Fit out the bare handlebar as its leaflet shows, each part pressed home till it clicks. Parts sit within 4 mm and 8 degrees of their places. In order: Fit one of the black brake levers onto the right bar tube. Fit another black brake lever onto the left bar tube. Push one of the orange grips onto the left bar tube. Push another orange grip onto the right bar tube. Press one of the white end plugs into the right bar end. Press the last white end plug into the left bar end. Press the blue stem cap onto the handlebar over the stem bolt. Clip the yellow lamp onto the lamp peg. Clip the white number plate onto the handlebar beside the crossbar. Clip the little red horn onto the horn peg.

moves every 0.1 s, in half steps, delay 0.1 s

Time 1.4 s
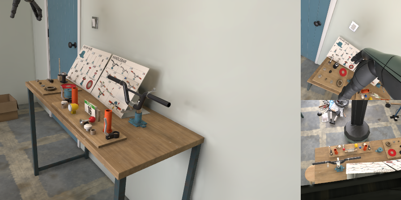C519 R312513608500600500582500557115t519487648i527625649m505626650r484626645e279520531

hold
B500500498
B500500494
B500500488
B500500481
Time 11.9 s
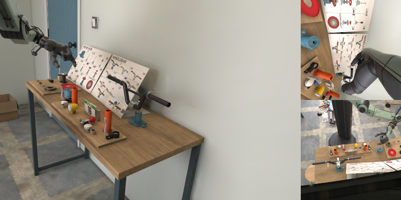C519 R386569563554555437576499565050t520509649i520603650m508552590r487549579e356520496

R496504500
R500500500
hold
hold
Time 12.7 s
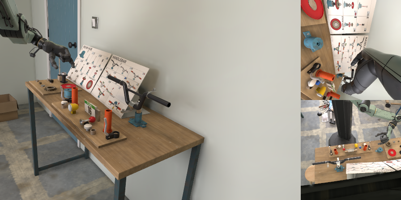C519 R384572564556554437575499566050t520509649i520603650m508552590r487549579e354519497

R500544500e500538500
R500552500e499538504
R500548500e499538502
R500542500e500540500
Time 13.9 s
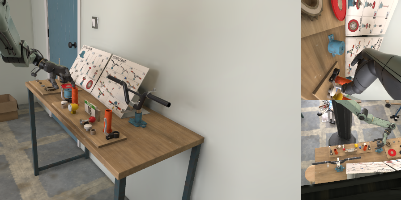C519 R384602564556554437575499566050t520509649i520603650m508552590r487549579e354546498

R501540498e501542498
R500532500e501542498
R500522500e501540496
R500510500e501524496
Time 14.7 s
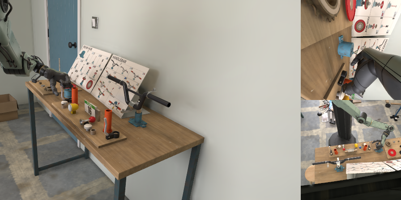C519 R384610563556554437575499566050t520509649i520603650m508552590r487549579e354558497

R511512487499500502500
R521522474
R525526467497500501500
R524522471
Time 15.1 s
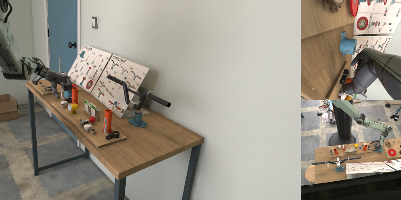C519 R386613561555555437575500566050t520509649i520603650m508552590r487549579e356563494

R519520477
R515514484
R510508491
hold
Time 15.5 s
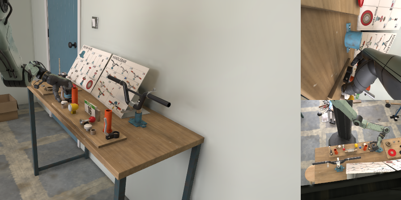C519 R390617555555554437575501566050t520509649i520603650m508552590r487549579e359570488

R501502498
hold
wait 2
Rt500503500i500496500
Rt500505500i500494500
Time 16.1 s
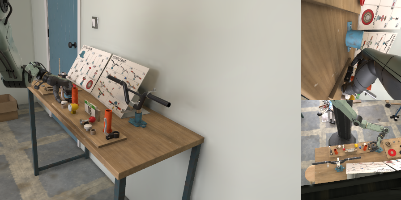C519 R391618555555554436575501566050t520509649i520603650m508552590r487549579e360571487

hold
Rt500504500i500495500
Rt500504500i500495500
Ri500495500
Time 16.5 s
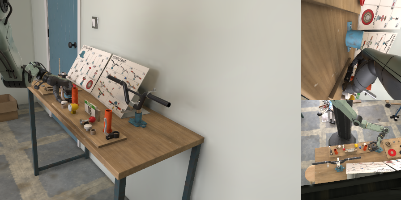C519 R391618555555554436575501566042t520514649i520597650m508552590r487549579e360570487

Rt500504500i500501500
Rt500505500i500495500
Rt501517498i502482498m500500497r500500497
Rt502528494i503470494m500499496
R500490500t502532493i504468492m500500496r500500496
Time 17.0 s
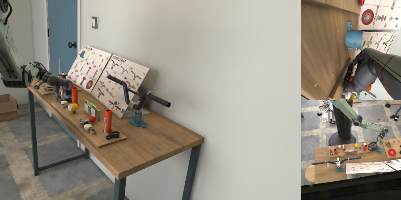C519 R391618555555554436575501566037t520517649i520593650m508553589r487549579e360570487

R500474500t502534492i504466491m500500496r500500497
R500464500i505465491m500500496r500500497
R501460498m500500496r500500497
R501464498m500500496r500501497
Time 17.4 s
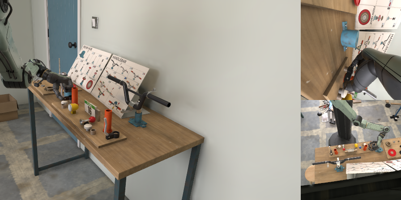C519 R391613555555554437575501566035t520519649i519593650m508552583r487549574e360571487

R500474500m500500496r500501497
R500484500
R500490500m500501497r500501497
hold
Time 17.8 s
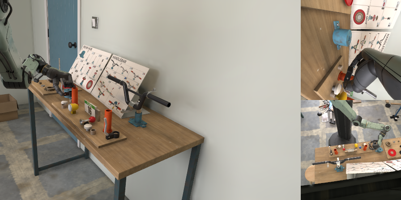C519 R391607555555554437575501566035t519519649i520593650m508552579r487550571e360571486

hold
Rm500501499r500501499
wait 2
R518468503509500505500
R539436504517500511500
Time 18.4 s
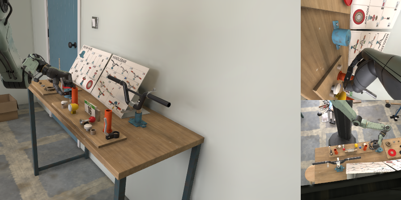C519 R391606555555554436575501566035t519519649i520593650m508554576r487551568e360571487

R549424500521500512500
R555422495521498512500
R561424491520498514500
R570424484522500515500
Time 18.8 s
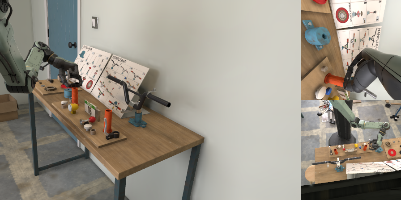C519 R401592556550568446574498567035t519519649i520593650m508554576r487552568e366575483

R579428477523502513500
R586432471523502513500
R587438467523500513500
R589444463524500511500
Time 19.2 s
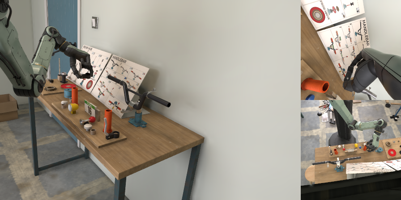C519 R415578552542580458575495566035t519519649i520593650m508554576r487552568e376578482

R592450460522502510500
R593456458520502510500t504533492
R592458456521502508500
R591462451519504507500
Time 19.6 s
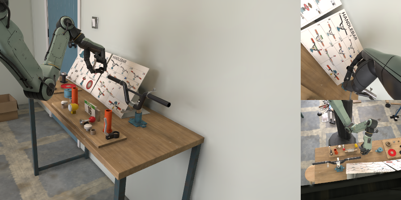C519 R437565543533591475576490565035t520519649i520593650m508554576r487552568e388579479

R591466447517504506500
R592470445517502506500
R590472442518502505500
R587476439516502504500
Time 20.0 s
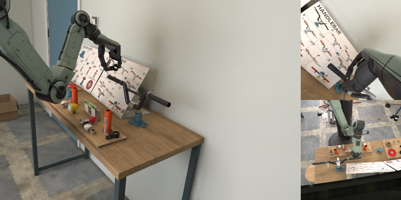C519 R457558533527596488578486561035t521519649i520593650m508554576r487552568e403579475

R586478437513502505500
R585482434513502505500
R584486431513502505500
R583490427511502506500
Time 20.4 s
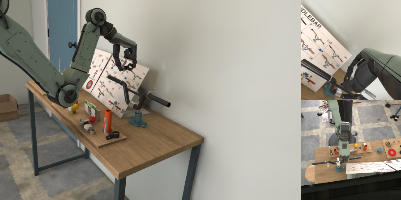C519 R477553519523597499579482559035t521519649i520593650m508554576r487552568e417578467

R582492424511500506500
R579496423510500508500
R575498421509500510500
R574502419511500511500
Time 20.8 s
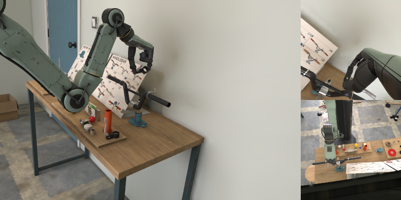C519 R495552503517598506580482557035t521519649i520593650m508554576r487552568e431577455

R573508416511498511500
R569514413512498513500t501533492
R566518412513498518500
R564524411516496519500
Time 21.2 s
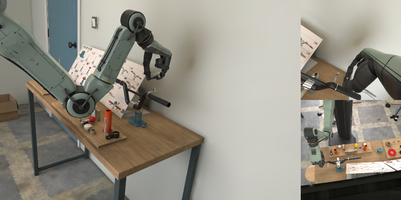C519 R510553485508599515581485557035t521519649i520593650m508554576r487552568e441575440

R561532412517494522500
R555542412520492525500
R549550416524492526500
R537562426524492528500
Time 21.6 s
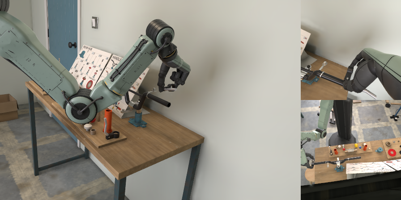C519 R521559468492596526580491559035t520519649i520593650m508554576r487552568e448571424

R527568440522490527500
R511554466518492520500
R491534495510496512500
R484516509
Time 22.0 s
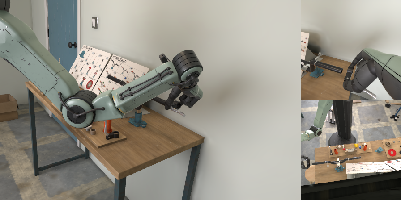C519 R528572453470586541577497564035t520519649i520593650m508554576r487552568e450569413

R487504512
hold
R499500502500500500500
hold
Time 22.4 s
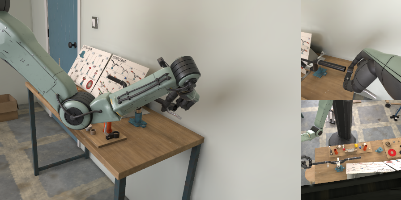C519 R525575455466584543576498564035t520519649i520593650m508554576r487552568e449571413

hold
hold
R497498501
R492498503499498497500
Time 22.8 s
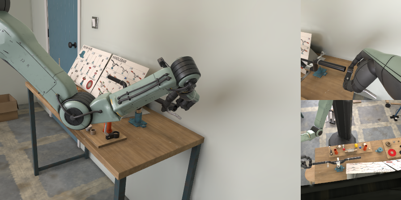C519 R525575455466584543576498565035t520519649i520593650m508554576r487552568e449571413

R492498505
R491498507501500498500
R491500507501500498500
R493500508
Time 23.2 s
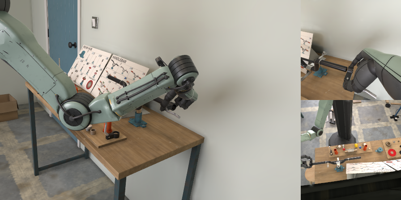C519 R524575456467584542576497565035t520519649i520593650m508554576r487552568e447572414

R495500509
R493500508
R493500508
R493500508t504533492
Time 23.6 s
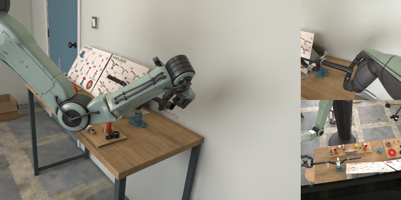C519 R522575458468585543576496565036t519519649i520593650m508554576r487552568e446573415

R493500506
R493500506
R496500505
hold
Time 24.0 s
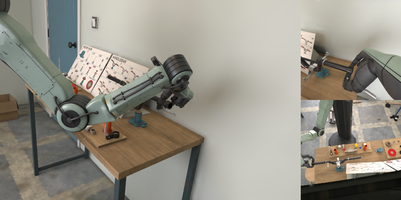C519 R521575459468585542576496565035t521519649i520593650m508554576r487552568e445574415

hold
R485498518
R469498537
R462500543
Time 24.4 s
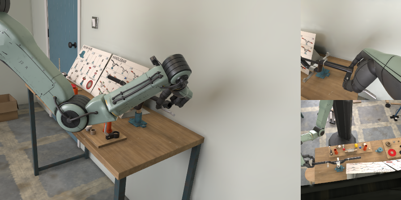C519 R519575461468584543576496565035t521519649i520593650m508554576r487552568e444575416

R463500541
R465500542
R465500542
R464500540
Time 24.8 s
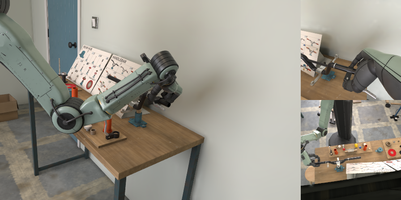C519 R511575471468585542576496565035t521519649i520593650m508554576r487552568e439579421

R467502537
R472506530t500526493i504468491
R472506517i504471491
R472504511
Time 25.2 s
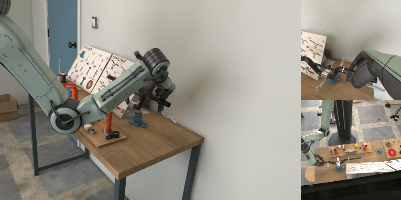C519 R506575479469585543576495564000t523549642i521580648m508554576r487552568e435582424

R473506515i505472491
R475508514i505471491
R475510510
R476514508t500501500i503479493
